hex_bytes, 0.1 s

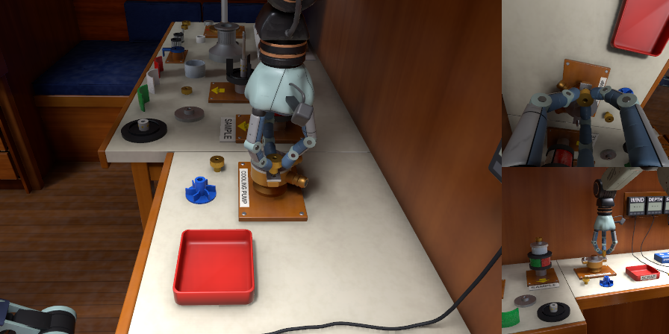R 44 311 483, 0 100 0, -96 0 29, 20, tips 0 -18 146, 15 8 146, -16 10 146. Camera 410, 1 56 83, 100 -2 0

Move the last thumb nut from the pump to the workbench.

8008008008048057B8F64800800800800800800800800800
